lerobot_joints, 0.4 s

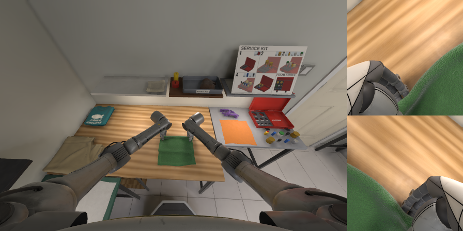R joints 31 12 -37 65 25 -77 38, 610 -129 37, -50 4 -87, 87 -1 -50, 26, tips 15 29 134, 25 72 135, 7 72 136, -11 73 131. L joints 38 10 -46 59 32 -73 36, 620 81 38, -50 3 -87, -86 12 50, 26, tips 15 -30 134, 24 -72 135, 6 -72 135, -11 -72 132. Torso joints 931. Base. Head 0 48. Camera 136 0 847, 66 0 -75, 0 -100 0
{"right_j1.pos": 31.5, "right_j2.pos": 11.6, "right_j3.pos": -36.8, "right_j4.pos": 65.2, "right_j5.pos": 25.2, "right_j6.pos": -77.0, "right_j7.pos": 37.9, "right_grip.pos": 25, "right_thumb_x.pos": 15.1, "right_thumb_y.pos": 29.3, "right_thumb_z.pos": 133.9, "right_index_x.pos": 24.7, "right_index_y.pos": 71.6, "right_index_z.pos": 135.4, "right_middle_x.pos": 6.5, "right_middle_y.pos": 72.1, "right_middle_z.pos": 135.6, "right_ring_x.pos": -11.2, "right_ring_y.pos": 72.6, "right_ring_z.pos": 131.3, "left_j1.pos": 37.7, "left_j2.pos": 9.9, "left_j3.pos": -45.7, "left_j4.pos": 59.2, "left_j5.pos": 31.7, "left_j6.pos": -73.1, "left_j7.pos": 35.5, "left_grip.pos": 25, "left_thumb_x.pos": 15.1, "left_thumb_y.pos": -29.6, "left_thumb_z.pos": 134.2, "left_index_x.pos": 24.4, "left_index_y.pos": -71.8, "left_index_z.pos": 135.2, "left_middle_x.pos": 6.3, "left_middle_y.pos": -71.9, "left_middle_z.pos": 135.1, "left_ring_x.pos": -11.3, "left_ring_y.pos": -72.3, "left_ring_z.pos": 131.6, "t1.pos": 930.7, "forward.pos": 0.0, "left.pos": 0.0, "turn_left.pos": 0.0, "pan.pos": -0.1, "tilt.pos": 48.1}

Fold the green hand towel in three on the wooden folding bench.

{"right_j1.pos": 33.2, "right_j2.pos": 11.3, "right_j3.pos": -36.6, "right_j4.pos": 62.5, "right_j5.pos": 26.1, "right_j6.pos": -76.1, "right_j7.pos": 36.9, "right_grip.pos": 26, "right_thumb_x.pos": 14.9, "right_thumb_y.pos": 29.4, "right_thumb_z.pos": 133.9, "right_index_x.pos": 24.7, "right_index_y.pos": 71.3, "right_index_z.pos": 135.3, "right_middle_x.pos": 6.6, "right_middle_y.pos": 72.3, "right_middle_z.pos": 135.2, "right_ring_x.pos": -11.2, "right_ring_y.pos": 72.7, "right_ring_z.pos": 131.3, "left_j1.pos": 39.6, "left_j2.pos": 9.1, "left_j3.pos": -45.5, "left_j4.pos": 55.8, "left_j5.pos": 32.7, "left_j6.pos": -71.9, "left_j7.pos": 34.3, "left_grip.pos": 25, "left_thumb_x.pos": 15.2, "left_thumb_y.pos": -29.1, "left_thumb_z.pos": 134.4, "left_index_x.pos": 24.4, "left_index_y.pos": -71.6, "left_index_z.pos": 135.2, "left_middle_x.pos": 6.3, "left_middle_y.pos": -72.3, "left_middle_z.pos": 135.1, "left_ring_x.pos": -11.3, "left_ring_y.pos": -71.9, "left_ring_z.pos": 131.6, "t1.pos": 930.6, "forward.pos": 0.0, "left.pos": 0.0, "turn_left.pos": 0.0, "pan.pos": 0.0, "tilt.pos": 48.0}
